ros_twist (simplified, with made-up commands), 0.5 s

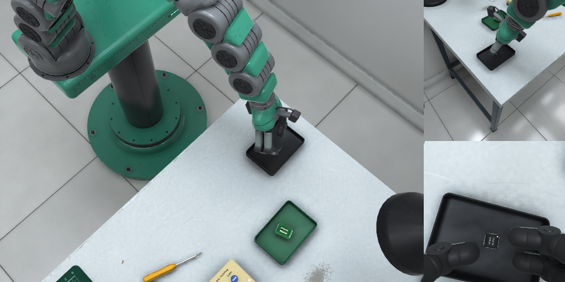R 665 -19 903, 41 3 -91, 31 -94 11, 24, tips 0 -20 129, 12 19 130, -12 22 131. L 444 191 1142, 57 -52 -64, -67 -74 0, 126, tips 0 75 145, 12 -74 147, -12 -74 147. Camera 884 -450 1963, -29 28 -92, 71 70 -1

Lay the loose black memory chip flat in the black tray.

right_twist: {linear: {x: -0.081, y: -0.026, z: 0.133}, angular: {x: 0.07, y: -0.06, z: -0.01}}
right_gripper: {position: 0.022}
right_thumb: {thumb_x: 0.000, thumb_y: 0.000, thumb_z: 0.000}
right_index: {index_x: 0.000, index_y: 0.000, index_z: 0.000}
right_middle: {middle_x: 0.000, middle_y: 0.000, middle_z: 0.000}
left_twist: {linear: {x: 0.000, y: 0.000, z: 0.000}, angular: {x: 0.00, y: 0.00, z: 0.00}}
left_gripper: {position: 0.126}
left_thumb: {thumb_x: 0.000, thumb_y: 0.000, thumb_z: 0.000}
left_index: {index_x: 0.000, index_y: 0.000, index_z: 0.000}
left_middle: {middle_x: 0.000, middle_y: 0.000, middle_z: 0.000}
